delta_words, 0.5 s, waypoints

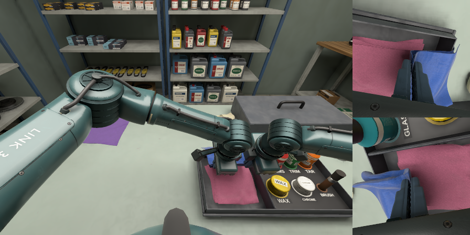R 247 453 295, 0 96 27, 1 27 -96, 2. L 138 455 295, 0 96 27, 1 -27 96, 5. Base. Head 0 40. Camera 547, 0 64 77, 100 0 0

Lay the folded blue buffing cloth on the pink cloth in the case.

R right 1 down 33 near 47 tipaway 0 open 1 L left 1 down 33 near 47 tipaway 0 close 1 E500500
